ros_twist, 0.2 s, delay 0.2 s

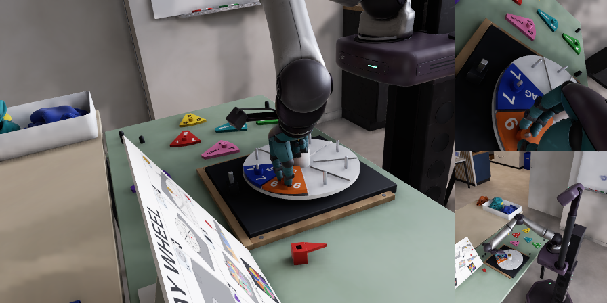R 483 249 68, -3 4 -100, -20 -98 -4, 10, tips 15 32 124, 23 58 125, 6 58 126, -10 43 56, -22 41 51. Base. Camera 758 813 448, -25 -86 -45, -93 34 -12

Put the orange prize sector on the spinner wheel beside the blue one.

twist: {linear: {x: -0.002, y: 0.000, z: 0.004}, angular: {x: 0.00, y: 0.00, z: 0.00}}
gripper: {position: 0.013}
thumb: {thumb_x: -0.002, thumb_y: -0.066, thumb_z: 0.016}
index: {index_x: 0.004, index_y: 0.035, index_z: 0.010}
middle: {middle_x: 0.000, middle_y: 0.037, middle_z: 0.012}
ring: {ring_x: 0.000, ring_y: 0.000, ring_z: 0.000}
little: {little_x: 0.000, little_y: 0.000, little_z: 0.000}
cmd_vel: {linear: {x: 0.000, y: 0.000}, angular: {z: 0.00}}
